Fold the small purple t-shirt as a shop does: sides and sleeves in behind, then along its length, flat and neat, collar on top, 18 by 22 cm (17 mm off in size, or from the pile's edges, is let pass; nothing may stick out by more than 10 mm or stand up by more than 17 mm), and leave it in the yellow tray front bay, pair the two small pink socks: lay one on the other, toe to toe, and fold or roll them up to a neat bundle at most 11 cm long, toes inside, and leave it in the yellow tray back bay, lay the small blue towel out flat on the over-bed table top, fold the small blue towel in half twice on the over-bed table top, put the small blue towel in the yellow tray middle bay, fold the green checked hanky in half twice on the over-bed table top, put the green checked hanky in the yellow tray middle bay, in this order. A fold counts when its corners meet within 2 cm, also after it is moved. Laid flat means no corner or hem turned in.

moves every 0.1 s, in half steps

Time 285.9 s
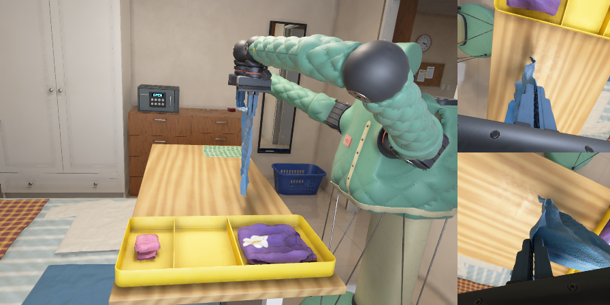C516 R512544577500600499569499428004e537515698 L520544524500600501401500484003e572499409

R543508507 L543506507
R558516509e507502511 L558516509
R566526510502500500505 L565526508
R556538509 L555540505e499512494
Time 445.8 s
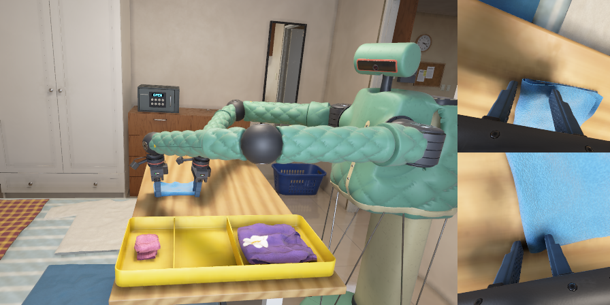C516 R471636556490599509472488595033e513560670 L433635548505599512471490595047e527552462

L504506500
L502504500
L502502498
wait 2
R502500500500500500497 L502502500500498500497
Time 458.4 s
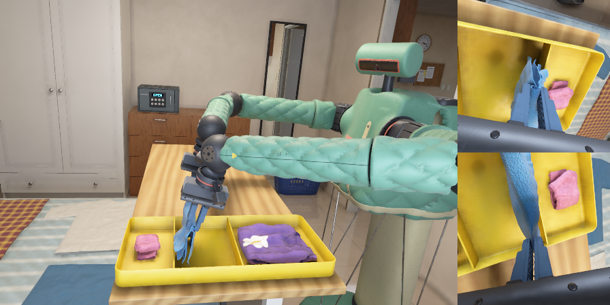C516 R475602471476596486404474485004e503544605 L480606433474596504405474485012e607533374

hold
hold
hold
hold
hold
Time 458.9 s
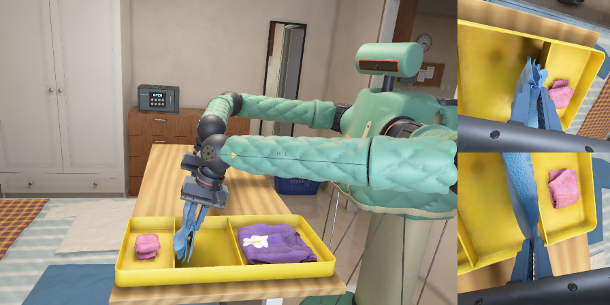C516 R474602471476596486404474485004e503544605 L480606434474596504405474485012e606532374

hold
R502496504498498502500 L502496502498500502500
R502498504499498506500 L502496502499500506500
R504498503499500510500 L504498503497500510500
R506498501498500514500 L506498503498500514500e506504497
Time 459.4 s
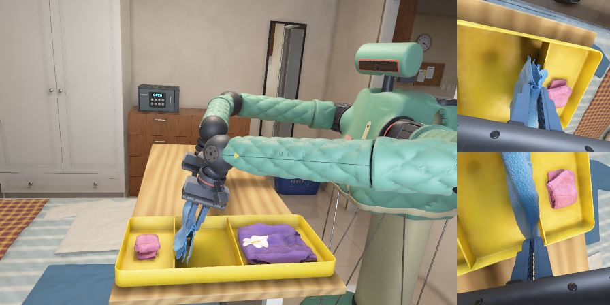C516 R475602472473595485406471485004e503544606 L481606434470595503406470485012e608533373

R508500503496500519500 L508500503496500519500
R508504503497500521500 L508502503497500521500
R510508503497500521500 L509508505497500521500
R510510503497500521500 L509510505497500521500
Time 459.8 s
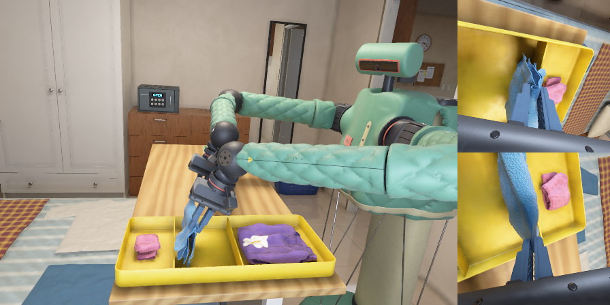C516 R476603472459590483411457486004e503542607 L482607434456590500411457486012e614535371

R513514504498500514500 L510514503498500514500
R517516506499500508500 L515516504499500508500
R523520507 L519518506
R527522507 L523520505
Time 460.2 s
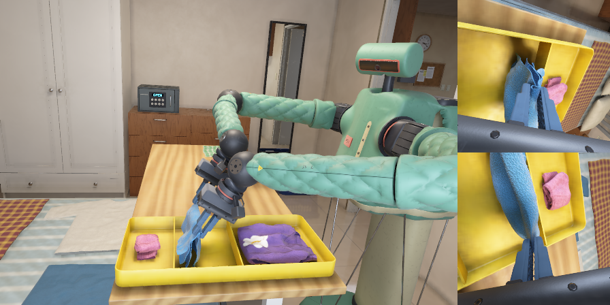C516 R479608472452586482414450487004e503543608 L485612434450586499414450487012e618538369

R529524506500500498500 L525520505500500498500
R527520507 L523518505
R525520507501500496500 L521518505501500496500
R525520505501500494500 L519518506501500494500e488500503
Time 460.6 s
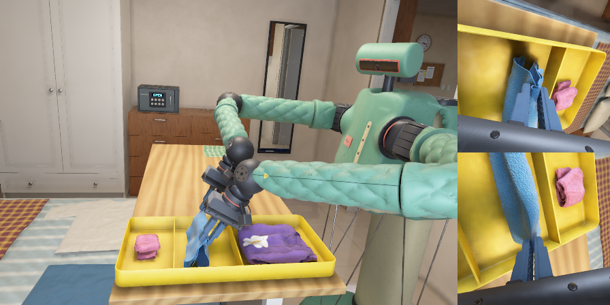C516 R485613473454587483414452487004e503546608 L489617435451587500414452486012e620540368

R523522505501500492500 L519518506501500492500
R521522505501500494500 L517516506501500492500
R519522506501500494500 L515518504501500492500
R521522505501498492500 L515518504501500492500
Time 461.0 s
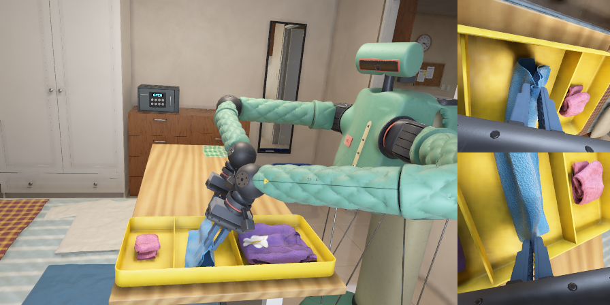C516 R489619474459590483411456486004e503549608 L493621436456590501411457486012e620540368

R519522506501500490500 L515518504501500492500
R517522504501500490500 L515516504501500492500
R515524504501500490500 L513516504501500490500
R515522504501500492500e501522490 L510516503501500490500
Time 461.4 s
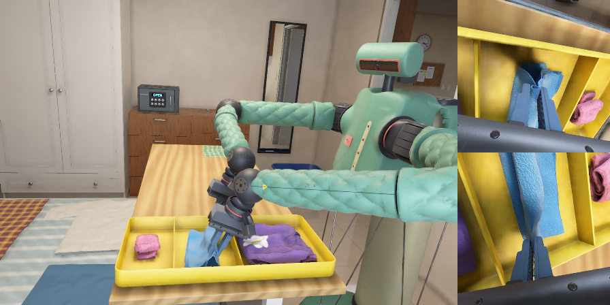C516 R493624474466593484408463486004e503554608 L495626436463593502408463485012e618541369

R513524504503500490500e501518490 L510516503501500490500
R513526504503500490500 L510516503501500490500e479498507
R510522503501500492500 L508514503501500492500
R506514503499500494500 L506510503501500494500
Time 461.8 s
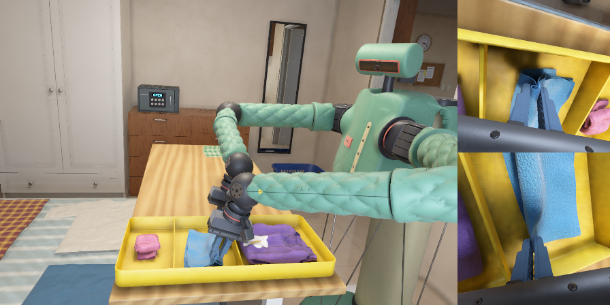C516 R495630475472595485406470485004e503557608 L497630436469595502406470485012e616541369

R504510503 L506508503
R504504503502500498500 L502502502500500498500
L500498502500500498500
R502498502
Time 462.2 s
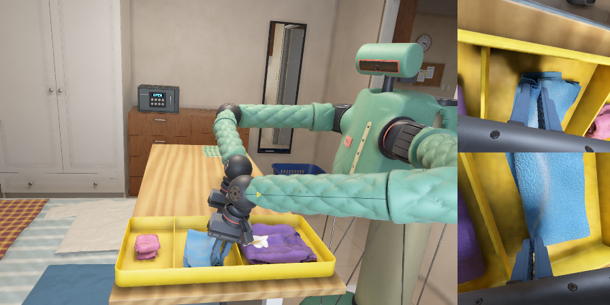C516 R496632475474596486405472485004e503558607 L497632436472596503405472485012e615541370

R500498502
hold
hold
R500492502 L500492502
R496484500 L498488502
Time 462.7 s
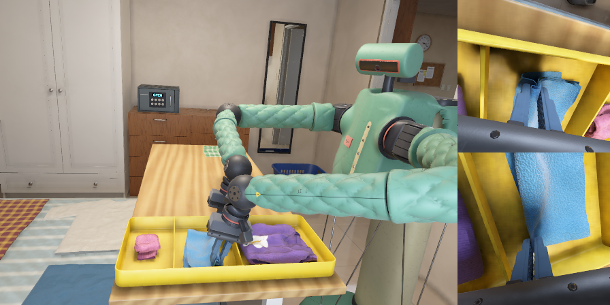C516 R495632475474596486405472485004e503558607 L497631436472596503405473485012e615541370

R490474499500500498500 L492480501
R484464500 L486474500500500498500
R476452499 L480464499
R469446498500498498500 L476456499500500498500
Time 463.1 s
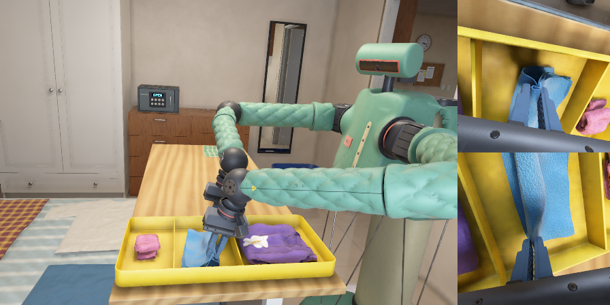C516 R491625474475596486405473485004e503555608 L494626436473596503405473485012e613539371

R467444496 L475452497500500498500
R467442496500500498500 L473452497500500498500e473482511
R467444496 L473452497500500498500e469482514
R465448496500500498500 L473452497e469484514
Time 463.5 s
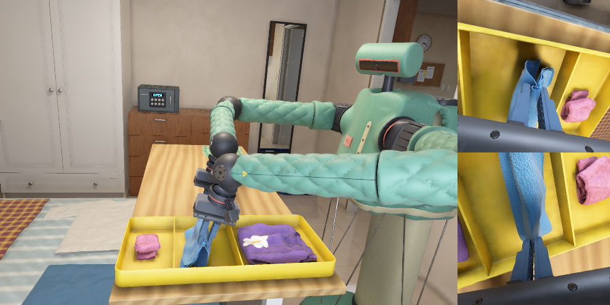C516 R484613473477596486404475485004e503549607 L488617435474597503404475485012e610535372

R463450497 L471454498500500498500
R461450495500500498500 L468454498500500498500
R461460495 L467462496500500498500
R459468497500500498500 L465470496500500498500
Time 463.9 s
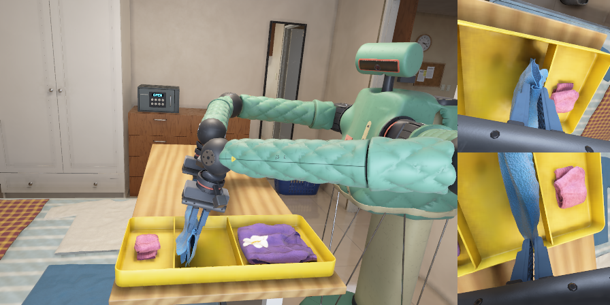C516 R475604472479597486404477485004e503545605 L481608434476597503404477485012e605532375

R466482498502500498500 L468482498500500498500
R469492498500500498500 L471492498500500498500
R482500498500500498500 L482498498500500498500e466500516
R492500501 L490498501e473498513
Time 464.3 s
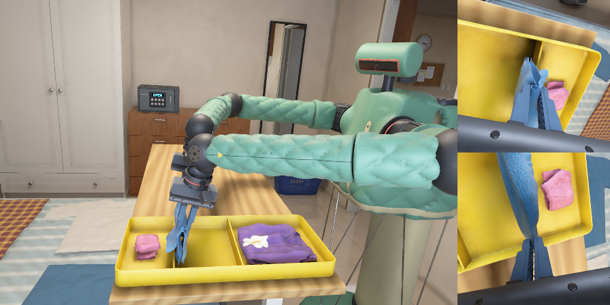C516 R468602471481597486403479485004e504545603 L474607433478597504403479485012e600531377

R498496502 L496496500500500500500
R500496502
hold
hold
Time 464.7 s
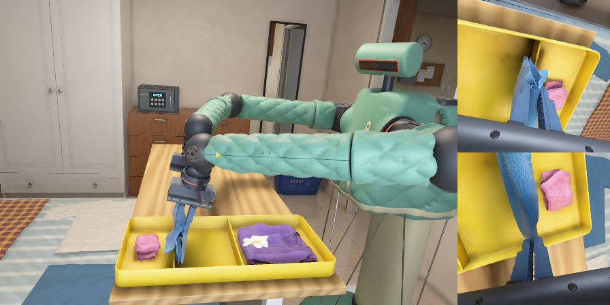C516 R468602471481597487403479485004e504545603 L474607432478597504403479485012e599531378

hold
hold
hold
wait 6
R502494502 L502492504
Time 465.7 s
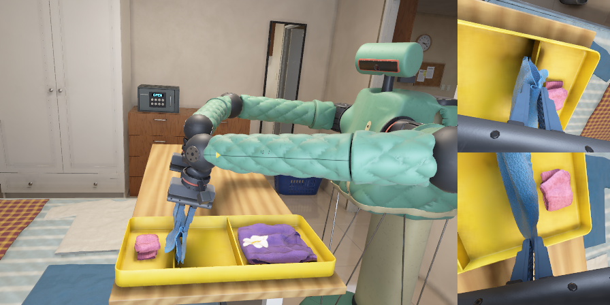C516 R467603471481597487403479485004e504545603 L473607432478597504403479485012e599531378

R502490502 L502488504
R500482502500500502500 L500484502500500502500
R500478502499500504500 L498480502499500504500
R498474502499500506500 L496474500499500506500
